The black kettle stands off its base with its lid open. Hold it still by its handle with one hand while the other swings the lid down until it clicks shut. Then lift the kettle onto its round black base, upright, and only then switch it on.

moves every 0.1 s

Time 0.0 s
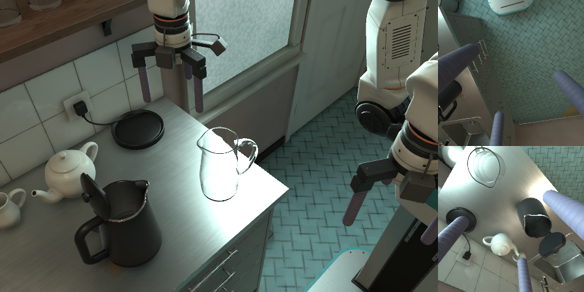C547 R474632413500600500570500428116e573564423 L562629337500600500570500428116e655574303

R502499500500500500496 L502499500500500500478
R502499499501498500500 L501500499501498501500
R502501498503495500491 L498502498504496502460
R501503495507489499500 L494505495508492504477
R501505491510483498496 L490507492512487506475
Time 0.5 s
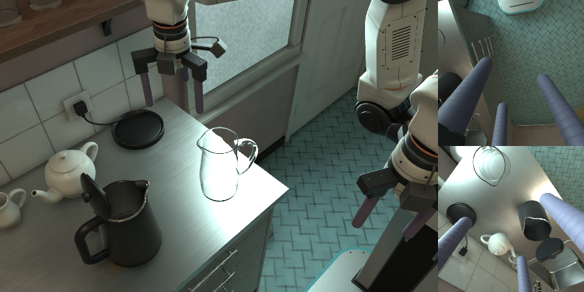C547 R474633413501600505576503435107e572565421 L560630336497600506574506433072e656575300

R500508487513478498500 L487509490516483506500
R499510485515475497495 L484510489519480506473e507518470
R499512484517473496500 L482511489521479506500
R498513483517472494495 L482511488523479505476
R497513481516472493500 L482510488524479504500
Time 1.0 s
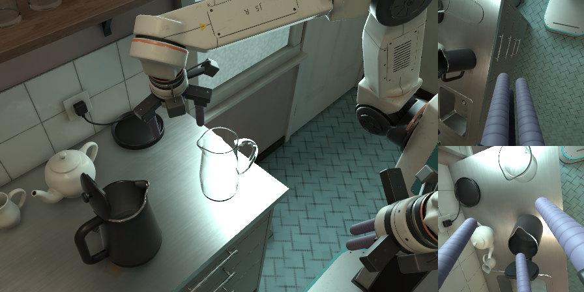C547 R473640404499594534598509480093e568568410 L551636330479591537591532473013e660584285

R496514480516472492495e491511469 L482509489524480502500
R496516478516472491500e491513467 L482509488525482500500
R495517476516472491495e491515469 L482509488526483500500
R494518475516472490500e490518469 L482509487527484498500
R494518474516473489495 L483508487528485497500
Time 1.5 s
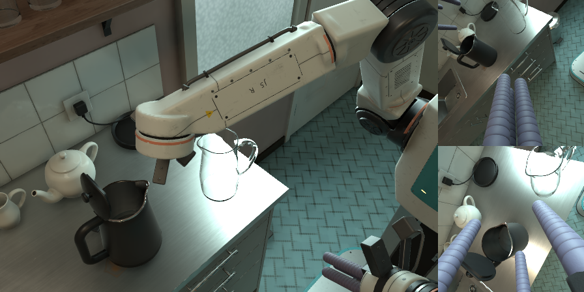C547 R469649391489580558593488534083e564575394 L540642323461565565592532522010e663599271

R492519473517473488500 L484507488526487497500
R491521473517474487495 L487506490523490497500
R490523473517474486500 L490504493518493497500
R488524473517474485495 L493502496512496498500e495522490
R486525474518475485500 L496500499506498499500
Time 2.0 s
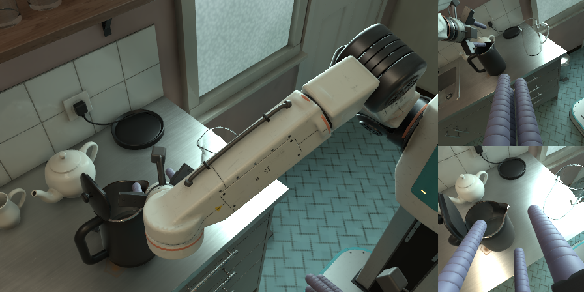C547 R463662375474563573559450564068e559587378 L532645317452540578587513547010e662614262

R484527475518476485500 L500500500502499500500
R482529475518476484500e487537472
R481529476519476484500 L501499502
R478530478520477483500
R474532480521478483497
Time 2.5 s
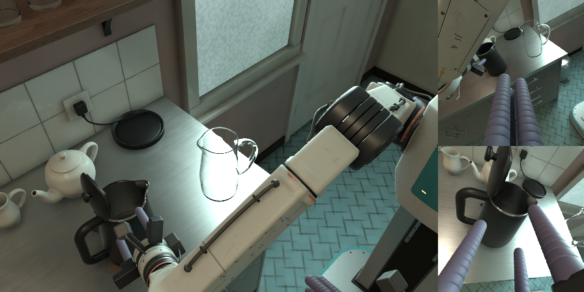C547 R451680360455544578504414550068e552606364 L532646317451539578587512548010e662615262

R470533485521478483500
R467533489521479483500
R464533494521480483500
R462533498521482484500
R463529502520484486500
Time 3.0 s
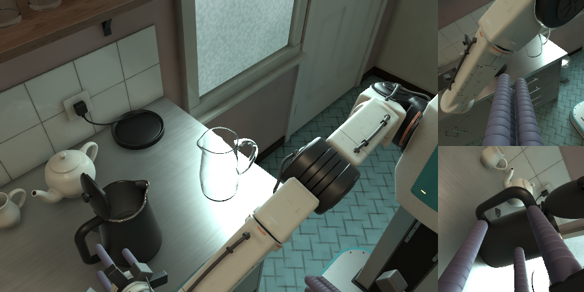C547 R434697354441531575465407511065e541630360 L532646317451539578587512548010e662615262

R466524505517487488500
R473517506512490492500
R482510505508493495500
R491504504504496498500
hold
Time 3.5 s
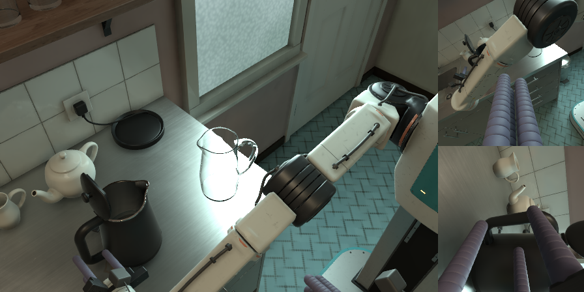C547 R421707356433524571452414484065e535644362 L532646317451539578587512548010e662615262

R501498502500500500500
R501498501
hold
hold
hold
R502498502
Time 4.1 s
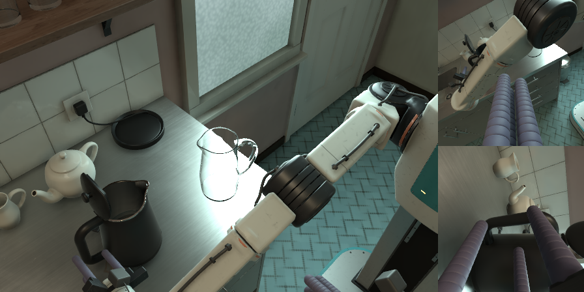C547 R421707356433524571452414484065e535644362 L532646317451539578587512548010e662615262

R503497503 L502498502
L502498503
R502498502 L502499502
hold
hold
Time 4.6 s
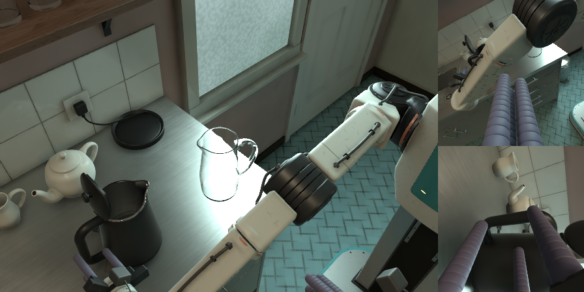C547 R421706356433524570452414484065e535643362 L532646318451539578587512548010e662615262

R497500505
R493501509
R488503514e493514506
R485504517
R484504518500499500500 L501499501
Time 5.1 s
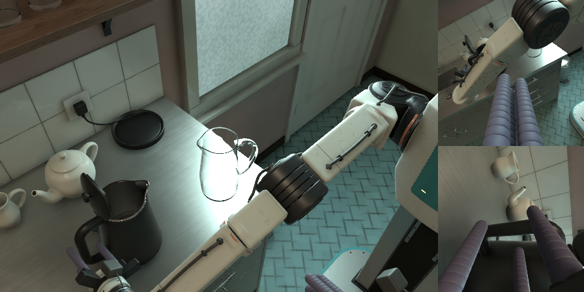C547 R415708362433524571452414484065e532646364 L532646318451539578587512548010e662614261

R484504519
R487504517
R490503514
R494501509
R497500506
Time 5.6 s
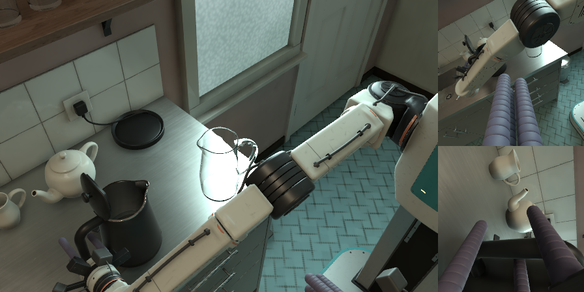C547 R408711369433524570452414484065e527649369 L532645318451539578587512548010e662614261

hold
hold
R502498501500500500460
R502498501500500500460
R502499502500500500460
hold
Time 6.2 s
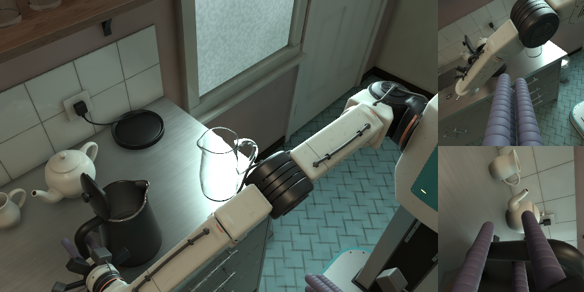C547 R408711370433524570452414484036e527650369 L532645318451539578587512548010e662614262

R502498501500500500460
R501498500501500500464
hold
R502498501501500499500
hold
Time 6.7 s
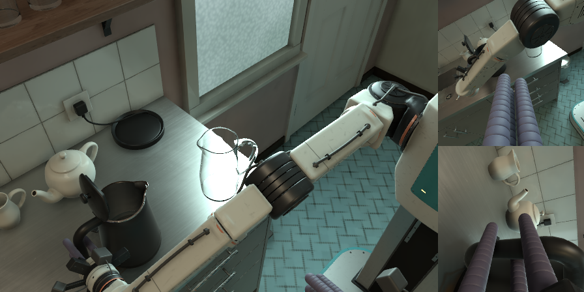C547 R408711369433524570453413484035e527650369 L532645318451539578587512548010e662614262

hold
R505498498501498499500
R509498496501495499500
R516498493501493499500
R521498491501491499500
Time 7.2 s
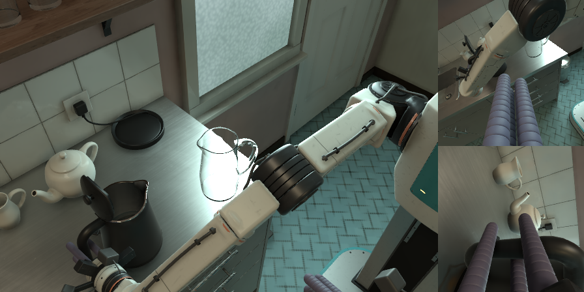C547 R411711366426524563455413480036e530642367 L532646318451539578587512548010e662614261

R525498490502489499500e519474487
R527498489502488499500e522476486
R529498489502487499500e524476487
R532497488502486499500e525476488
R534497489502485499500e524475492 L501499501
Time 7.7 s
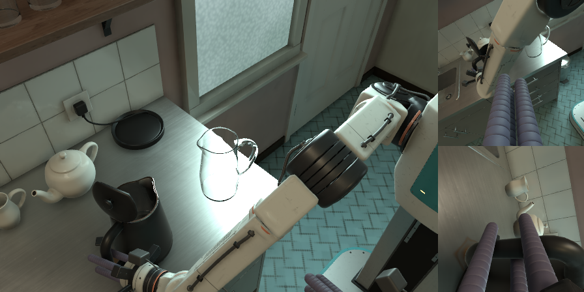C547 R426711359412524541462413468036e544625360 L532646318452539578587512548010e662615262

R535497490502485498500e517474499 L498500505
R536497491502484499500e510474506 L493501511
R536497492502484499500e505475510 L485504518
R535497493502485500500e502477512 L479506524
R535496494502484500500e503481510 L474507529
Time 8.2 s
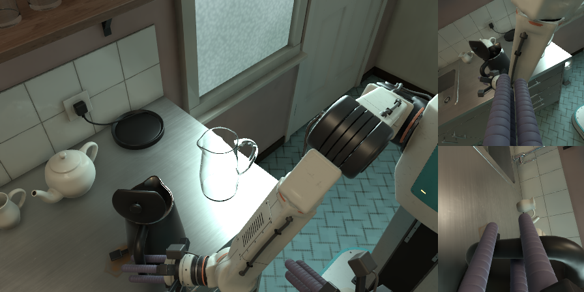C547 R443711354404525514472413459035e550610363 L526647325452539579587512548010e654614264

R535496495502484500500e507485506 L471508532
R536497496502485500500e504487507 L470508533
R537496496502485501500e504489506 L470507532
R537496498502484501500 L470507533
R536496500502484501500e505494502 L470508533
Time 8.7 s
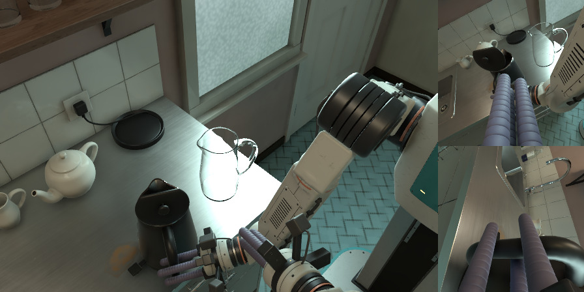C547 R463711351405525483486413452035e554601367 L508652342452539579587512547010e635616273

R532496500502486501500e499495505 L470507533
R527496501502489501500e501497502 L471508532
R519496501501493501500 L474507528
R512496500501496501500 L480505522
R507497500 L487503515
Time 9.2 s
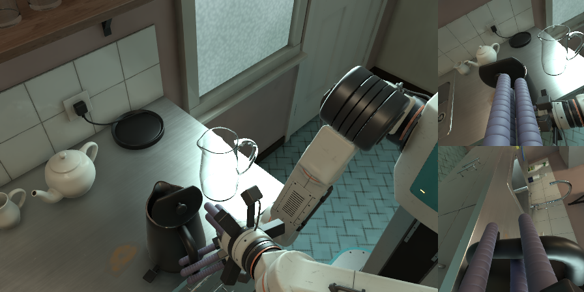C547 R476711351410525464496413450035e555599368 L491657359452539579587512547010e618619285

R504497500502500502500 L493502509
L498500504
hold
hold
hold
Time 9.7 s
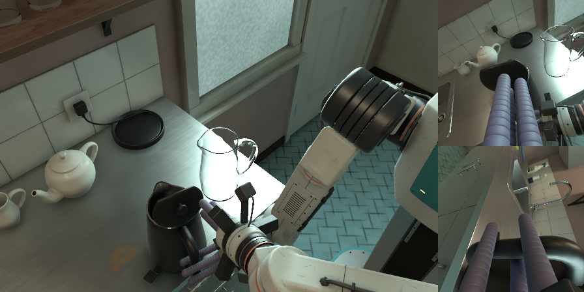C547 R476711351410525464496413450035e555599368 L489658361451539578587512548010e616620287

L502498500
L503498499
hold
hold
L503498500
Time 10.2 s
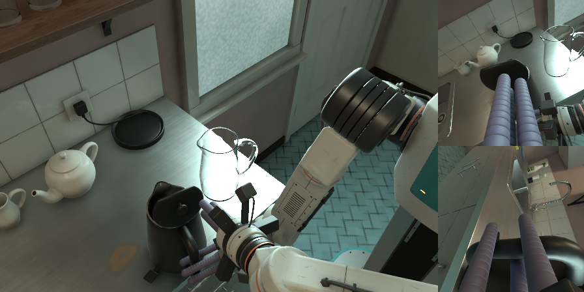C547 R476711351410525464496413450035e555599368 L490658360451539578587512548010e616620287

hold
L503498500500500500490
L502498501500498501500
L501499502499496502500
L501500503498494503500
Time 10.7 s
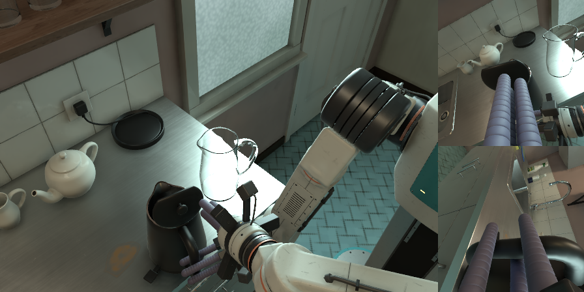C547 R476711351410525464496413450035e555599367 L489658361449539577585513550009e617619287

L499501505498492504500
L497504507498494504500
L496507508498497502500
L495509509499498501500
L495509510
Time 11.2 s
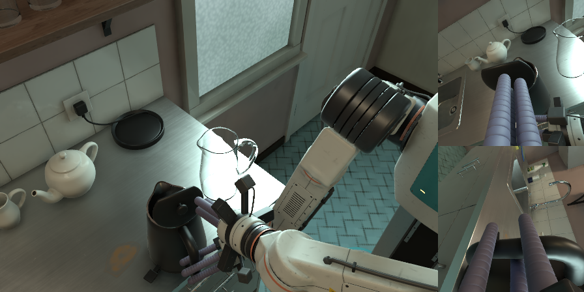C547 R476711351410525464496413450035e555599367 L486662365440538570580519557009e616617288

L494508514
L492508519
L490508525
L490509530
L491511532
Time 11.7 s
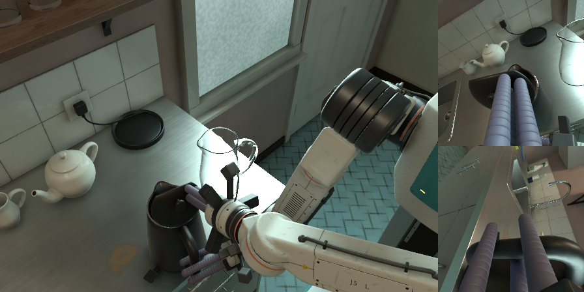C547 R476711351410525464496413450035e555599367 L480668378440539570580519557009e608621296

L492514531
L494519528e483522515
L496523523501500500500e485525512
R502497500502500501500 L498522518501501501500
L500520512
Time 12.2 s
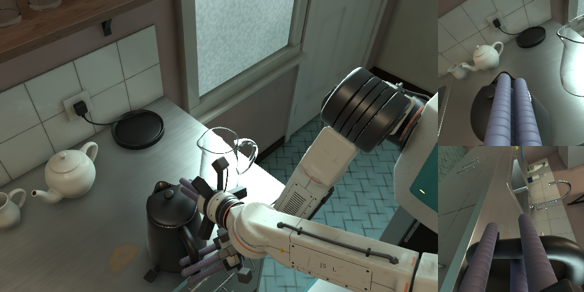C547 R476711351410525464496413450035e555599368 L476678391441538571580519557009e601630304

L503517507
L503513502
L503508500
L502510500
hold
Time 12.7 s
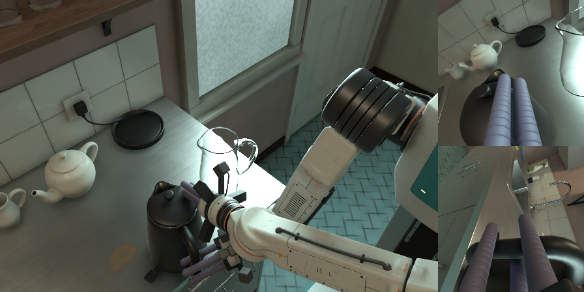C547 R476711351410525464497413450035e555600367 L476684392440536571580520557009e599635304

L502508500
hold
hold
hold
hold
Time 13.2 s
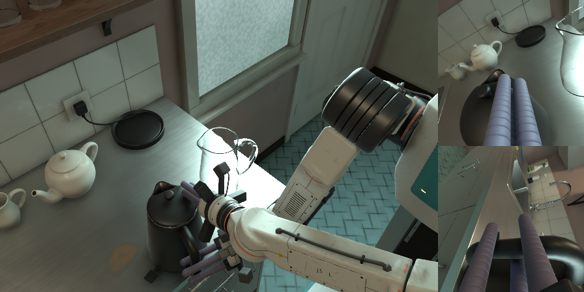C547 R476711351410525464497413450035e555600368 L476684392440536571580520557009e599636304

hold
hold
hold
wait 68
L503503499
L504497497
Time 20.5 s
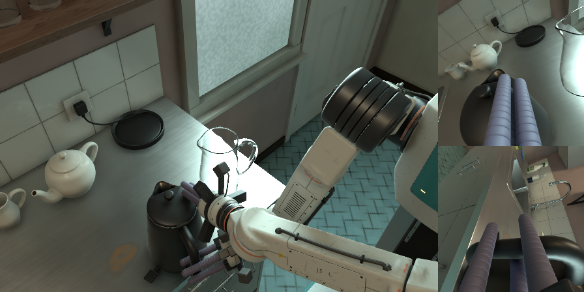C547 R476711351410524464496413450035e555600368 L476684392440537571580520557008e599635304

L507487492
L510477486
R503497501 L513471478
L516471471500500500510
L518474464
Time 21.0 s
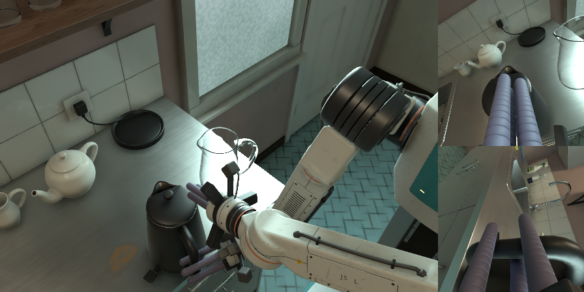C547 R476711351410524464497413450035e555599368 L482671381440538571580519557017e606625297

L520477459500501500517
L521479457
L523480458500501500517e526493473
R502495501503500501500e499498502 L526481459e528494473
R502493501504500502500e498495505 L527481459500500499518e529493475
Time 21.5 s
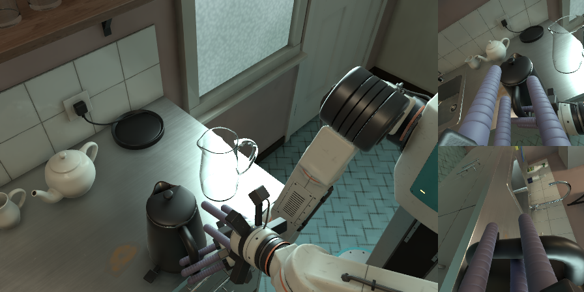C547 R476711351410525464496413451035e555599368 L493661357440538571580519557049e622618282

R502488501506499503500 L528481459
R502484501508498504500 L528481461
R503480501508499503500 L526483464
R503482501507500503500 L519488474
R502488501 L509495489
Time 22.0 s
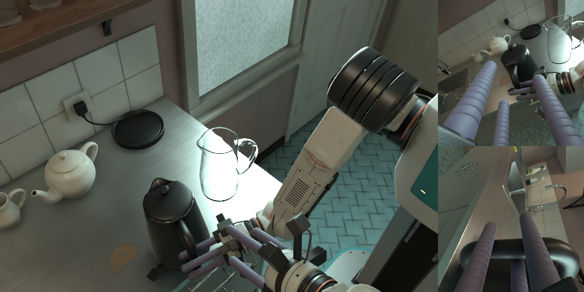C547 R476704351410525463499415447039e557593372 L505653339440538571580519557060e638613272

hold
R500497501 L500500501
hold
hold
hold
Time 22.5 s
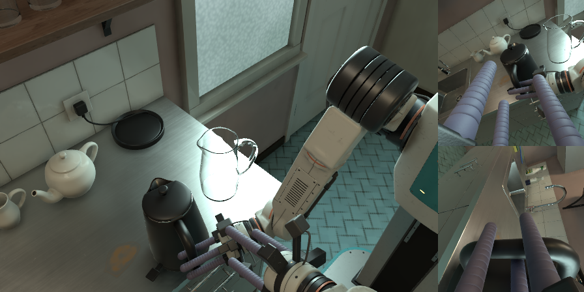C547 R476704351410525463499415447039e557593373 L505653339441538571580518557060e638614272

R503498500500500500500
R502498500
hold
hold
hold
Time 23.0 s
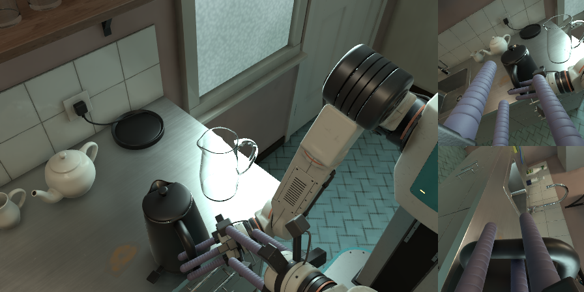C547 R476705350411525462497414450039e556593374 L505653339441538571580519557060e638614272

hold
hold
hold
hold
hold
